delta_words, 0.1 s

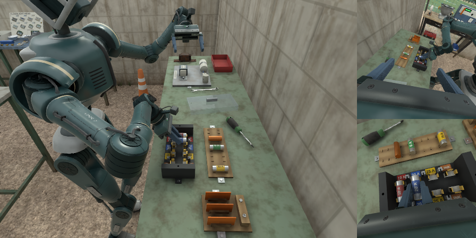R -12 561 604, 58 81 -2, -3 0 -100, 20. L 40 293 898, 9 50 -86, -99 -3 -13, 110. Camera 623, -1 61 80, 100 2 0

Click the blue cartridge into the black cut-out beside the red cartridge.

R down 14 away 1 tipaway 0 close 20 L right 0
